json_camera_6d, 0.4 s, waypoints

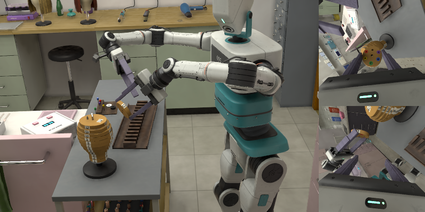R -102 -75 1722, 47 80 -37, 0 41 91, 105. L -127 7 1609, -68 55 48, 62 78 -1, 75. Base. Camera 994, -6 -89 -45
{"right": {"position": [-0.102, -0.075, 1.722], "rotation": [-0.882, 0.430, -0.193, 0.003, 0.414, 0.910], "gripper": 0.105}, "left": {"position": [-0.127, 0.007, 1.609], "rotation": [0.383, -0.295, 0.875, 0.622, 0.783, -0.007], "gripper": 0.075}, "base": [0.000, 0.000, 0.000]}

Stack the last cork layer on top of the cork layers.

{"right": {"position": [-0.102, -0.075, 1.722], "rotation": [-0.882, 0.430, -0.193, 0.002, 0.414, 0.910], "gripper": 0.105}, "left": {"position": [-0.128, 0.006, 1.609], "rotation": [-0.112, -0.733, 0.671, 0.724, 0.402, 0.561], "gripper": 0.062}, "base": [0.000, 0.000, 0.000]}
